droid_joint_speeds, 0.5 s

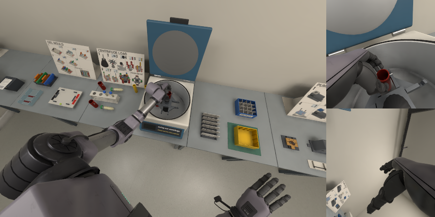R joints -34 17 140 92 20 -115, 414 -302 393, 87 -42 -24, 41 38 83, 96, tips 15 -12 123, 26 105 124, 5 106 125, -16 106 122, -40 102 103. L joints 17 12 73 12 -48 33, 609 357 149, 20 -32 -92, -87 -49 -2, 44, tips 15 -17 124, 23 -76 125, 5 -76 125, -11 -40 66, -27 -38 59. Torso joints 618. Base. Camera 205 42 930, 32 29 -90, 68 -73 0

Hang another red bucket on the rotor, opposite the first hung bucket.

[0.00, 0.00, 0.00, 0.00, 0.00, 0.00, 0.00, 0.000, 0.000, 0.000, 0.000, 0.000, 0.000, 0.000, 0.000, 0.000, 0.000, 0.000, 0.000, 0.000, 0.000, 0.000, 0.00, 0.08, 0.30, -0.01, -0.35, 0.03, 0.45, 0.000, 0.008, 0.000, 0.000, -0.010, 0.000, 0.000, -0.011, 0.000, 0.000, 0.000, 0.000, 0.000, 0.000, 0.000, 0.000, 0.000, 0.000, 0.000]
